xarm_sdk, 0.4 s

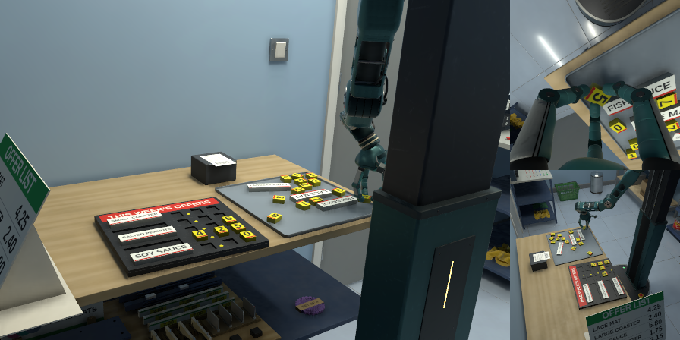R 334 -299 828, 0 0 -100, 86 51 1, 26, tips 0 -18 151, 20 11 152, -20 11 152. Base. Camera -674 781 1377, 79 -52 -32, -54 -84 5
arm.set_servo_cartesian([333.5, -299.3, 828.1, 179.7, 0.1, 120.7])
arm.set_gripper_position(149)
arm.move_thumb(0.0, -18.4, 150.8)
arm.move_index(19.5, 11.3, 151.5)
arm.move_middle(-19.8, 11.4, 151.9)
base.move(0.0, 0.0, 0.0)

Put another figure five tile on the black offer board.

arm.set_servo_cartesian([347.0, -236.2, 848.5, 176.7, 3.1, 116.4])
arm.set_gripper_position(64)
arm.move_thumb(0.0, -13.4, 148.6)
arm.move_index(5.5, 6.3, 145.5)
arm.move_middle(-4.8, 5.4, 144.9)
